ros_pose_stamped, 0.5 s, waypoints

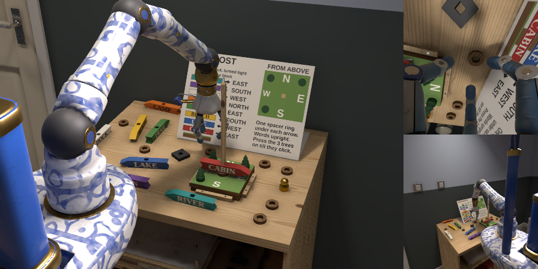R 599 -106 838, 0 0 -100, 97 -26 0, 56, tips 0 -36 146, 31 18 146, -31 18 146. Base. Camera -708 -616 1666, 80 32 -51, 37 -93 -2
pose: {position: {x: 0.5992, y: -0.1060, z: 0.8378}, orientation: {x: -0.794, y: -0.607, z: 0.000, w: 0.000}}
gripper: {position: 0.0562}
thumb: {thumb_x: 0.0000, thumb_y: -0.0364, thumb_z: 0.1463}
index: {index_x: 0.0310, index_y: 0.0184, index_z: 0.1464}
middle: {middle_x: -0.0311, middle_y: 0.0180, middle_z: 0.1464}
base: {forward: 0.0000, left: 0.0000, turn_left: 0.000}

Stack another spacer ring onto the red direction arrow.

pose: {position: {x: 0.5987, y: -0.1066, z: 0.7834}, orientation: {x: -0.794, y: -0.608, z: -0.001, w: 0.000}}
gripper: {position: 0.0563}
thumb: {thumb_x: 0.0000, thumb_y: -0.0353, thumb_z: 0.1463}
index: {index_x: 0.0301, index_y: 0.0174, index_z: 0.1464}
middle: {middle_x: -0.0301, middle_y: 0.0175, middle_z: 0.1464}
base: {forward: -0.0001, left: 0.0000, turn_left: 0.000}
